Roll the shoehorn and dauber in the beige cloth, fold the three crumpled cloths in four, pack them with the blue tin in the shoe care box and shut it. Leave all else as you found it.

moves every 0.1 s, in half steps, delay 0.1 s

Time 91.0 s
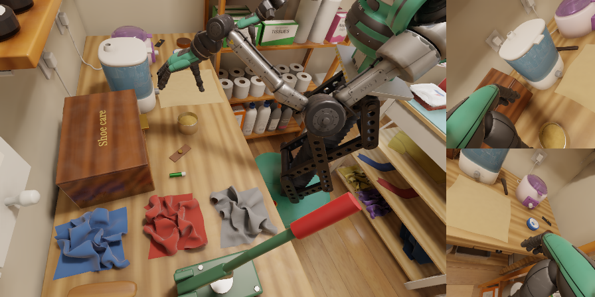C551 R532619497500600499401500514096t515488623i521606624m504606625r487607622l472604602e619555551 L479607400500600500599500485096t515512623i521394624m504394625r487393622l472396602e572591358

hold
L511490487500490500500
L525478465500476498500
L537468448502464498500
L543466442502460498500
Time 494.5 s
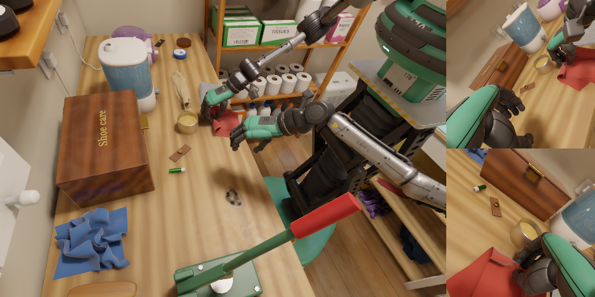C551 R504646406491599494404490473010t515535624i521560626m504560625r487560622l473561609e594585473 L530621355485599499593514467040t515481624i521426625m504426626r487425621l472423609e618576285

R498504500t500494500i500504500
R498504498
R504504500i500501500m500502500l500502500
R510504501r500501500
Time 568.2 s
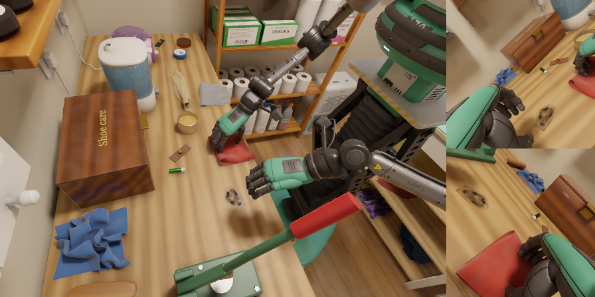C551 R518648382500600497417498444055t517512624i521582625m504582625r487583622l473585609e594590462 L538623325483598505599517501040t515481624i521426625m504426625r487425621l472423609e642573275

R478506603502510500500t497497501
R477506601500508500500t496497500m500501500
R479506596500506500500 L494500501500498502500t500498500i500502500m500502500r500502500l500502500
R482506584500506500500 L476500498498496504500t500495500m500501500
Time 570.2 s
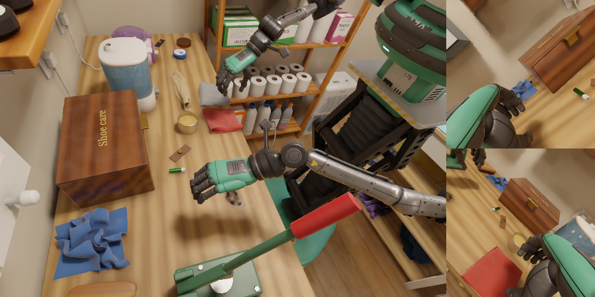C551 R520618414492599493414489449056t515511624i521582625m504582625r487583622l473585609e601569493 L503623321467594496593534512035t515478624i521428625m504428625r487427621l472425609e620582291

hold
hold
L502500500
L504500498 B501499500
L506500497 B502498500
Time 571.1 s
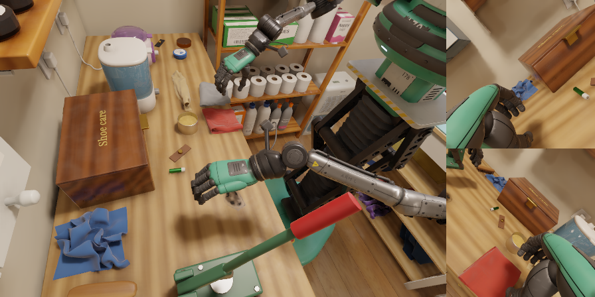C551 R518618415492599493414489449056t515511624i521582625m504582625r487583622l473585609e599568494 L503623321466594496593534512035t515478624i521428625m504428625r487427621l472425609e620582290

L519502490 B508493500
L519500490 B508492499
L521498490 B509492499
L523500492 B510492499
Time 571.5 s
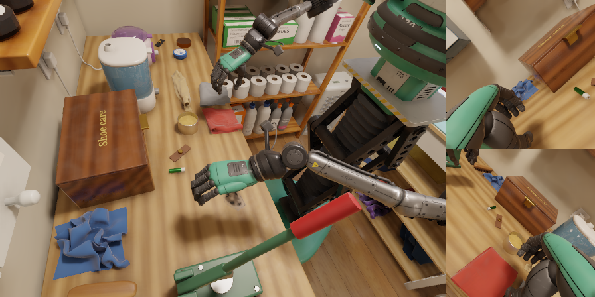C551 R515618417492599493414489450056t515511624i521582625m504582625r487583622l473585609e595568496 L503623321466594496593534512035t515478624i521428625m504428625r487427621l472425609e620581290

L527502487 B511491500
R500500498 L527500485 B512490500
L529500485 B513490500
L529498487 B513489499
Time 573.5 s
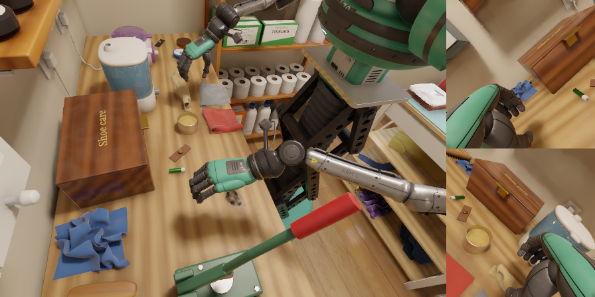C551 R485618431492599493414489450056t515511624i521582625m504582625r487583622l473585609e566568510 L503624321467594496593534512035t515478624i521428625m504428625r487427621l472425609e617568288

L519500492e513488493 B508494499
L515500493e512490495 B507495500
L513498493e510488495 B506495500
L510500495e508492495 B504496500
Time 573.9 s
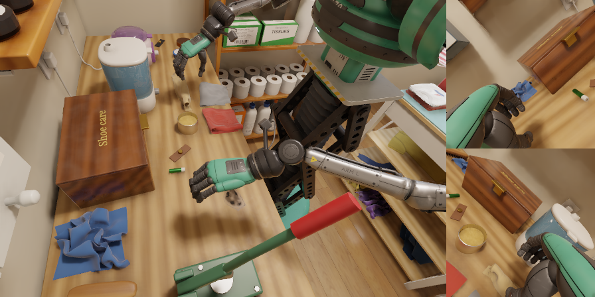C551 R482618432492599493414489450056t515511624i521582625m504582625r487583622l473585609e563568511 L502624321467594496593534512035t515478624i521428625m504428625r487427621l472425609e616566289

L508498497e506494497 B503497500
L508500499e504496498
Le502496498
hold
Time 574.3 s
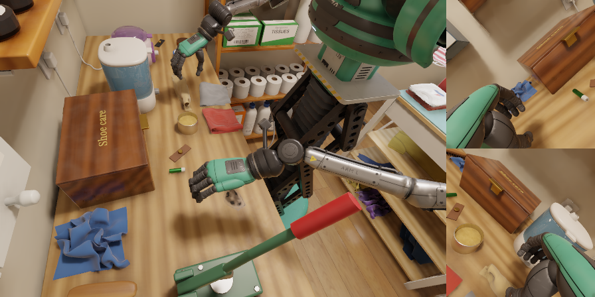C551 R480618433492599493414489450056t515511624i521582625m504582625r487583622l473585609e562568512 L503623321467594496593534512035t515478624i521428625m504428625r487427621l472425609e616565288

hold
hold
hold
hold
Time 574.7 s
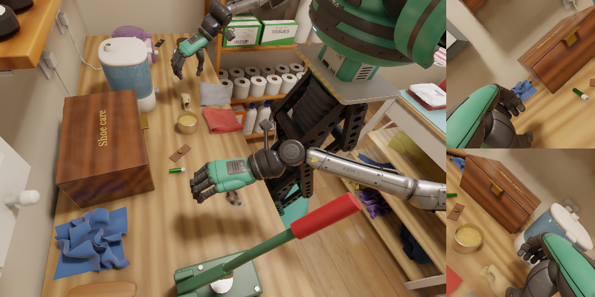C551 R480618433492599493414489450056t515511624i521582625m504582625r487583622l473585609e562568512 L503624321467594496593534512035t515478624i521428625m504428625r487427621l472425609e616565288

R500498500 L500498500
Re496506502 Le499504494
Re495514507 Le499510490
R500500500e493522509 L500500500e499516486
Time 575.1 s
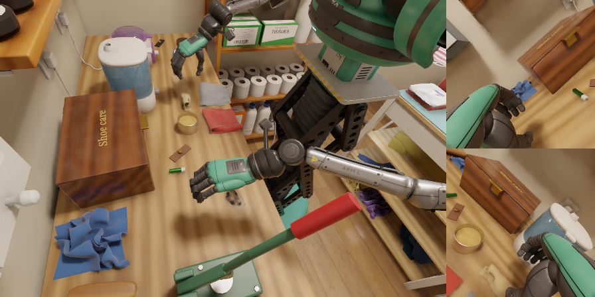C551 R480618433492599493414489450056t515511624i521582625m504582625r487583622l473585609e561569512 L503623321467594496593534512035t515478624i521428625m504428625r487427621l472425609e616566288

Re491524509 L500496500e496516484
Re489524509 Le496514484
Re489526509 Le496516484
Re489524509 L500498500e496514484
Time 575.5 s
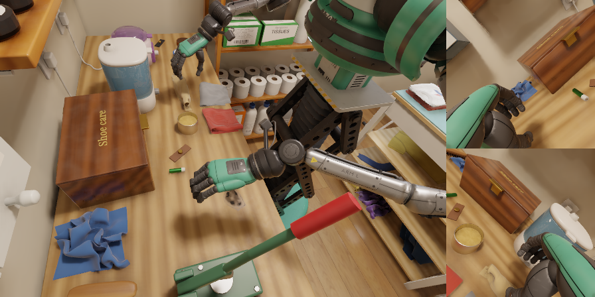C551 R480618433492599493414489450056t515511624i521582625m504582625r487583622l473585609e560574514 L503624321467594496593534512035t515478624i521428625m504428625r487427621l472425609e615569285

Re491522507 Le495514486
R500498500e492516505 L500498500e497510490
Re494512503 L500500500e497506494
R500500500
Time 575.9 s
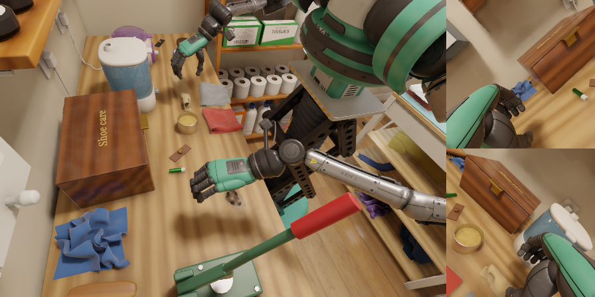C551 R480618433492599493414490450056t515511624i521582625m504582625r487583622l473585609e558578515 L503623321467594496593534512035t515478624i521428625m504428625r487427621l472425609e615571283

hold
hold
hold
hold
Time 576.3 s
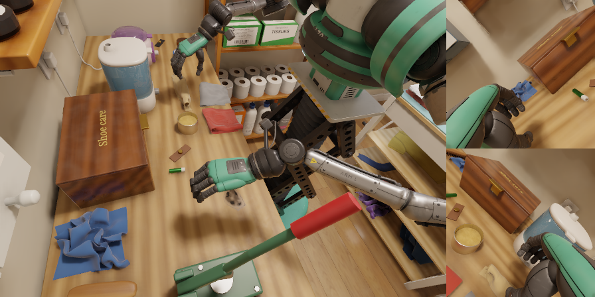C551 R480618433492599493414489450056t515511624i521582625m504582625r487583622l473585609e558578515 L503623321467594496593534512035t515478624i521428625m504428625r487427621l472425609e615571282

R497494468493496511500t500505500i500495500m500495500r500495500l500495500 L490498505501504508500t500496500i500504500m500504500r500505500l500504500
R494488434488490521500 L483494508500510516500t500490500i500509500m500510500r500510500l500510500
R494484414485488528500t500505500i500495500m500495500r500495500l500495500 L477494510500512520500t500489500i500511500m500511500r500512500l500512500
R492484412485488528500t500504500i500496500m500496500r500496500l500496500 L477492510500512520500t500496500i500505500m500501500r500504500l500505500
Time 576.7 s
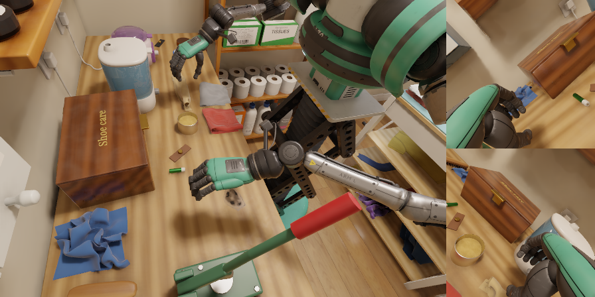C551 R479616423481597486419477447047t515515624i521577625m504577625r487578622l473580609e558585510 L500622322459591498591541507019t515470624i521435625m504436625r487436622l472434610e615573284

R492486414483488528500t501500500i500499500m500499500 L477494510502512520500t501494498i500503499m500501499r500504500l500504500
R490488417483488528500t501506500i500497500m500498500r500496500l500496500 L477492510500512520500t500501500i500501500m500502500
R482496415481494528500t500501500m500498500l500498500 L475494512500512520500t500498501i500503501
R472504414479498530500t500502500m500499500l500498500 L475494512500512522500i500502501m500504501
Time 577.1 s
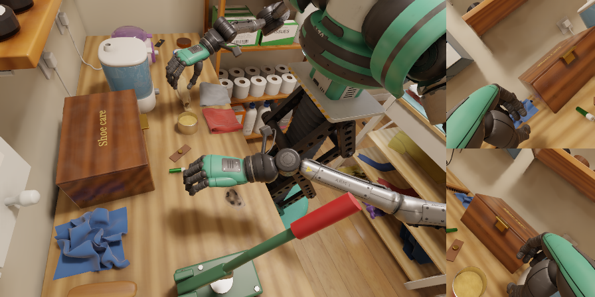C551 R476613405465590473429455446040t516519624i521574625m504574625r487574622l473576609e558596500 L495621325447585502585553500014t515468624i521438625m504439625r487440622l472438610e616578287

R464510413477502530500t500512498i500493499m500496499 L475494510502512522500t500497500i500501500m500501500
R462512413477502530500t500502500i500499500m500498500 L477492508502510522500t501486495i500508497m500505498
R462512413477502530500t500506499i500497500m500498500 L477492508500510520500t500499500i500501500m500501500
R462514413477502532500t500496501i500502501m500501501 L477494510500512520500
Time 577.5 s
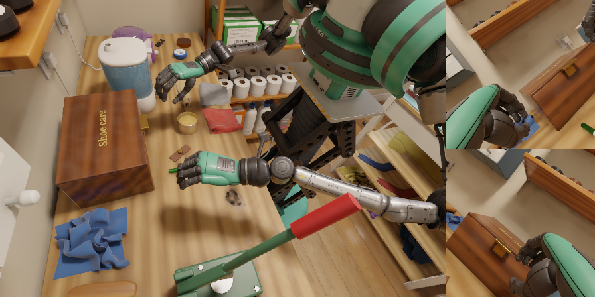C551 R468614387447575461440434455032t515524624i521571625m504572625r487573622l473575609e562608480 L489619327435576507576565494001t516459622i521444624m504443624r487440621l472438610e617586293

R462512413477502532500 L475492510500512520500m500498501
R464512419479502528500i500502500 L479496510500510520500
R477508448486502517500 L486496505
R492506479 L494500503500504504500
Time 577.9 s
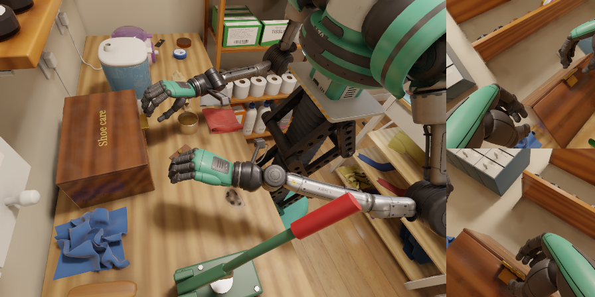C551 R460616372434558452453419466036t515522625i521572626m504573626r487573622l473575609e567613458 L485618329427567511567574489009t515465625i521441625m504441625r487440621l472438610e617594300

hold
hold
hold
hold
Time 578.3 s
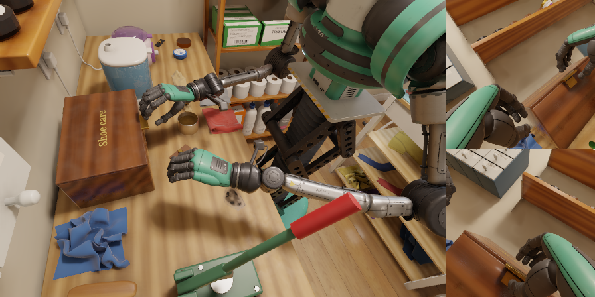C551 R460616372434558452453418466036t515522625i521572625m504573626r487573622l473575609e567613457 L485618329427567512566574489009t515465625i521441625m504441625r487440621l472438610e617593300

R479502494
R460502486
R456500484
R469500489
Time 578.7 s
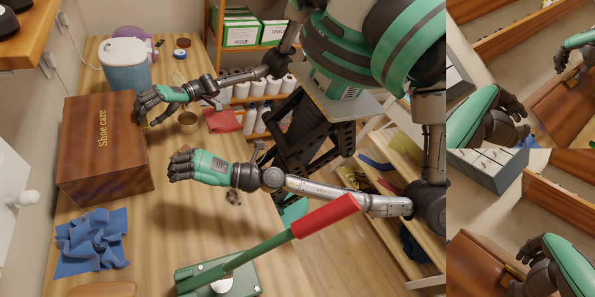C551 R454616369434558452453418467036t515522625i521572625m504573626r487573622l473575609e562613455 L485618329427567512566574489009t515465625i521441625m504441625r487440621l472438610e617593300

R484496496
R494490499
R500488500
R502488502
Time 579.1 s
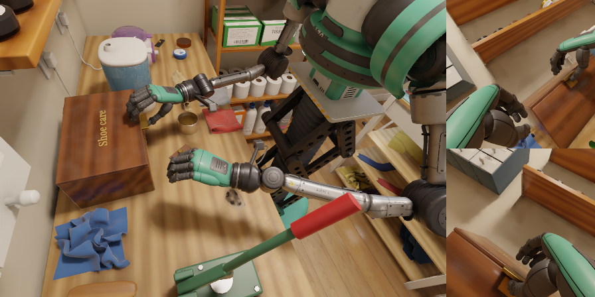C551 R452615369434558452453418466037t515520625i521572625m504573626r487573622l473575609e559612454 L485618329427567512566574489009t515465625i521441625m504441625r487440621l472438610e617594300

R502486500
R502486500t499503499
R500484500
R502484502t499506499
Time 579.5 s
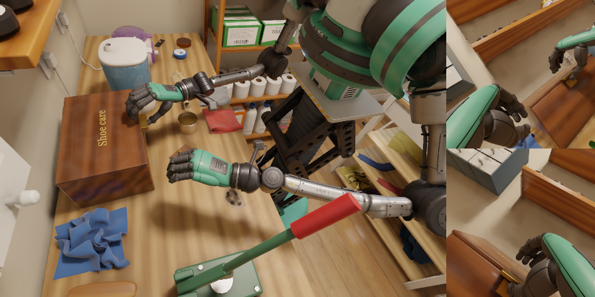C551 R452613368434558452453418467041t515517625i521572625m504573626r487573622l473575609e559612454 L484618329427567512566574489009t515465625i521441625m504441625r487440621l472438610e617594300

R502484502t500507499
R502484502t500508499
R502482502t500509499
R502482502t500510499
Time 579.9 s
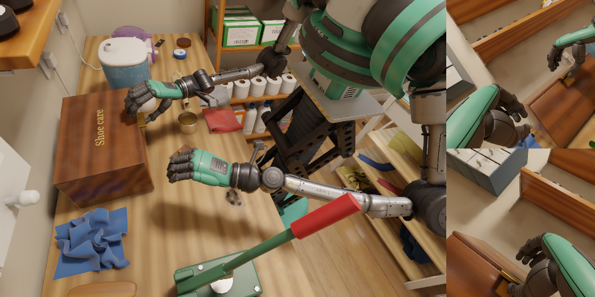C551 R452611369434558452453418467040t515517625i521572625m504573626r487573622l473575609e558612455 L484618329427567512566574489009t515465625i521441625m504441625r487440621l472438610e617593300

Rt500510499
hold
Rt500509498
hold
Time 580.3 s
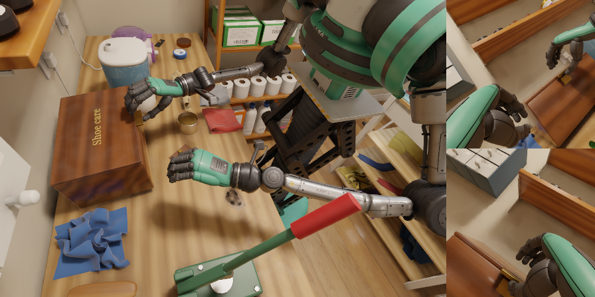C551 R452610369434558452453418467036t515521625i521572625m504573626r487573622l473575609e558612456 L485618329427567512566574489009t515465625i521441625m504441625r487440621l472438610e617593300

hold
hold
R500502498
R498506498t500505499
R498510500
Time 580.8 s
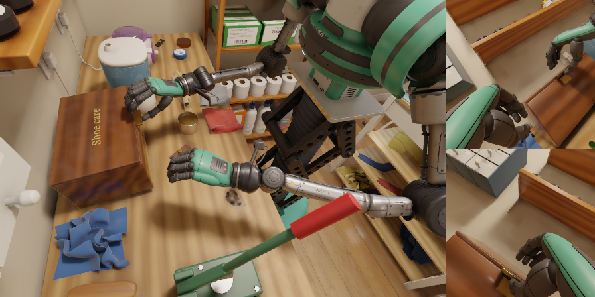C551 R452610369434558452453418466034t515523624i521572625m504573626r487573622l473575609e558612455 L485618329427567512566574489009t515465625i521441625m504441625r487440621l472438610e617593300

R498512500t501504500
R498514500t501503500
R498514498
R498512498t500503500
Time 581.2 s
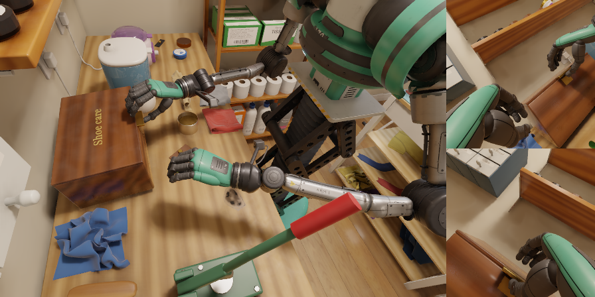C551 R452612369434558452453418466035t516522624i521572625m504573626r487573622l473575609e559612455 L485618329427567512566574489009t515465625i521441625m504441625r487440621l472438610e617594300

R500510500
R500508500
R500508500
R498508500t499505499
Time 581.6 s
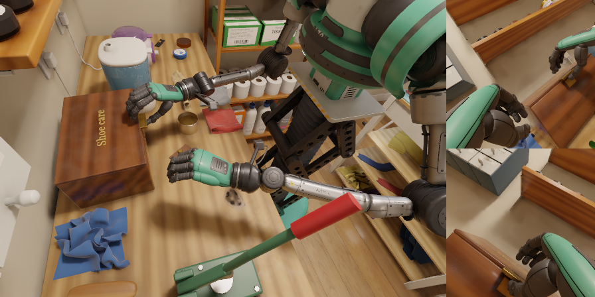C551 R452614369434558452453418466037t516521625i521572625m504573626r487573622l473575609e559612454 L485618329427567512566574489009t515465625i521441625m504441625r487440621l472438610e617594300

R498508500
R498506500
R500506500
R504506504
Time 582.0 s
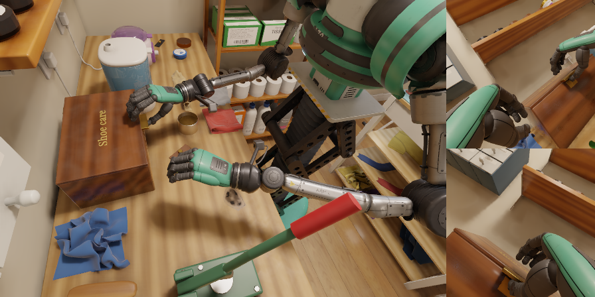C551 R452616369434558452453418467035t515522624i521572625m504573626r487573622l473575609e560612454 L485618329427567512566574489009t515465625i521441625m504441625r487440621l472438610e617593300

R511506505
hold
Rt500498500
Rt500496501
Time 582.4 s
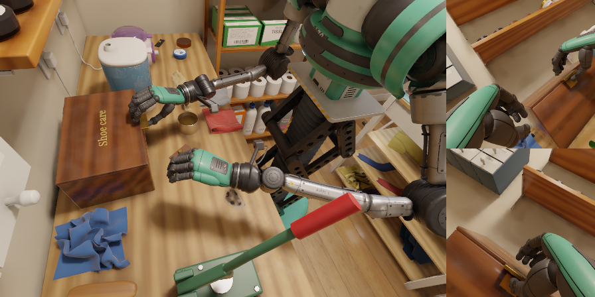C551 R454617369434558452453418467033t515525624i521572625m504573626r487573622l473575609e561613454 L485618329427567512566574489009t515465625i521441625m504441625r487440621l472438610e617594300

hold
hold
hold
Le505510512
hold
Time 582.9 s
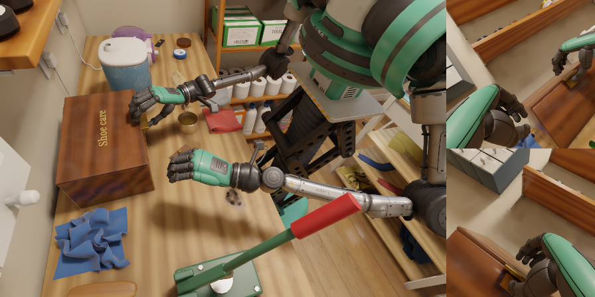C551 R453617369434558452453418466036t515521625i521572625m504573626r487573622l473575609e561613454 L485618329427567512566574489009t515465625i521441625m504441625r487440621l472438610e617594300

hold
Le505510514
hold
Le506514518
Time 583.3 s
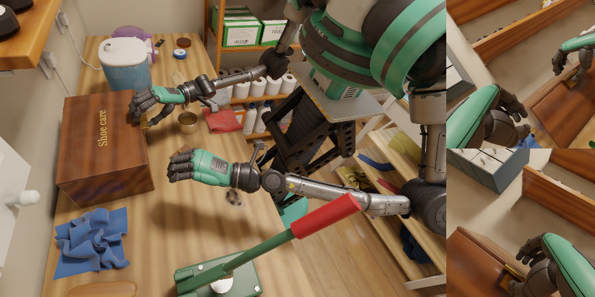C551 R453617369434558452453418466036t515521625i521572625m504573626r487573622l473575609e561613454 L485618329427567512566574489009t515465625i521441625m504441625r487440621l472438610e618596303

hold
Le504510516
hold
Le504512518
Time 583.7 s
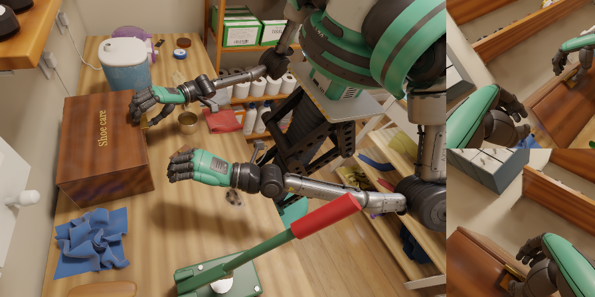C551 R453617369434558452453418466036t515521625i521572625m504573626r487573622l473575609e561612454 L484618329427567512566574489009t515465625i521441625m504441625r487440621l472438610e618598305

hold
L502500502e504516524
Le505516530
Le504520538
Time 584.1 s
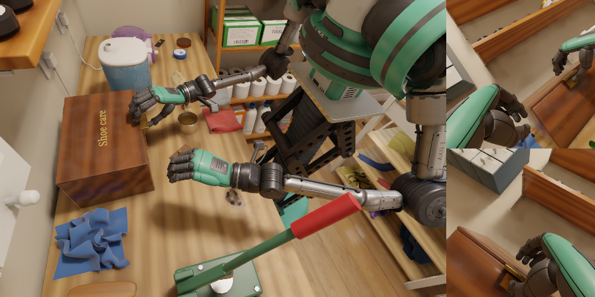C551 R453617369434558452453418466036t515521625i521572625m504573626r487573622l473575609e561613454 L485618329427567512566574489009t515465625i521441625m504441625r487440621l472438610e619601310

L500500500e502524542
Le501528552
Le500522542
hold
